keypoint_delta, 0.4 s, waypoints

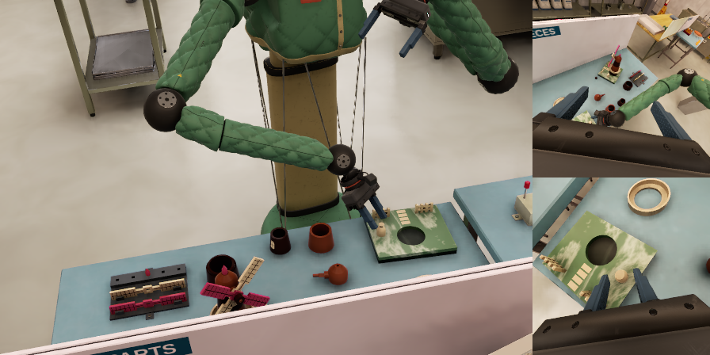R 221 1194 1302, 48 80 -36, -61 0 -79, 42. L 228 673 1366, -62 57 -54, -72 -13 68, 110. Base. Camera 1269, -5 61 79, 100 8 0

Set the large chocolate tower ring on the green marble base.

R400458480501501509506501504 L499500500 B500500500
